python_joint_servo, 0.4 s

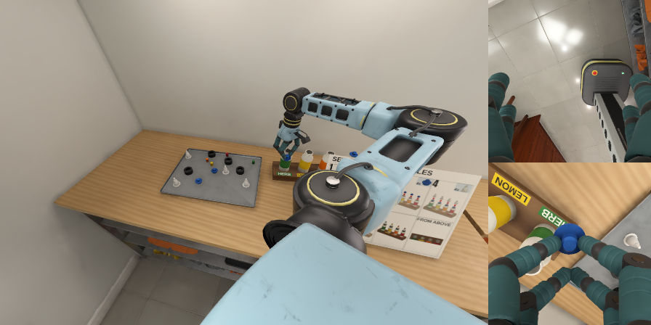R joints 77 118 -84 106 95 -83 -79, 262 -583 183, 1 1 -100, 40 92 1, 15, tips 19 -16 131, 19 16 131, -19 6 131, -19 -5 131. L joints 105 70 -94 103 -83 98 -57, 454 342 265, 0 0 -100, 0 -100 0, 112, tips 19 66 131, 19 -66 131, -19 -66 131, -19 66 131. Torso joints 781. Base. Head -54 44. Camera 100 -67 625, 42 -58 -70, -81 -58 0
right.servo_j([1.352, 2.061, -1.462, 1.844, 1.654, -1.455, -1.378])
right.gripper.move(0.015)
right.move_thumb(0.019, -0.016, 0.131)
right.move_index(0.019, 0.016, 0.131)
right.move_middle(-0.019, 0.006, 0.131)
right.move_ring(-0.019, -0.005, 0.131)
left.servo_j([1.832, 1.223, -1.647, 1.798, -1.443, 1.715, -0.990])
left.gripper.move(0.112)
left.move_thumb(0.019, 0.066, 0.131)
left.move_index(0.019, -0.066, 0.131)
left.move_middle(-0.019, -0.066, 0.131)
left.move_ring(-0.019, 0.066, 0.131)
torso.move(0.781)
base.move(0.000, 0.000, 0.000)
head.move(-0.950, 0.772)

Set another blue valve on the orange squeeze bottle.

right.servo_j([1.350, 2.175, -1.463, 1.617, 1.691, -1.490, -1.585])
right.gripper.move(0.000)
right.move_thumb(0.019, -0.006, 0.127)
right.move_index(0.019, 0.001, 0.125)
right.move_middle(-0.019, -0.007, 0.124)
right.move_ring(-0.019, 0.009, 0.123)
left.servo_j([1.831, 1.222, -1.648, 1.797, -1.444, 1.714, -0.990])
head.move(-0.948, 0.772)
